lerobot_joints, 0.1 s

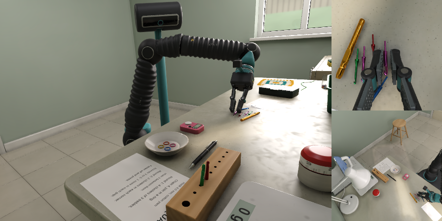R joints -74 11 90 -39 97 -66, 321 384 19, 53 -43 -73, -62 -78 0, 11. Torso joints 97. Camera 991 91 261, -95 7 -32, 10 99 -8
{"j1.pos": -74.1, "j2.pos": 10.7, "j3.pos": 89.5, "j4.pos": -39.3, "j5.pos": 97.4, "j6.pos": -66.2, "grip.pos": 11, "t1.pos": 96.9}

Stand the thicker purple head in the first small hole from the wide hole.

{"j1.pos": -74.1, "j2.pos": 10.7, "j3.pos": 89.5, "j4.pos": -39.4, "j5.pos": 97.4, "j6.pos": -66.2, "grip.pos": 0, "t1.pos": 96.9}
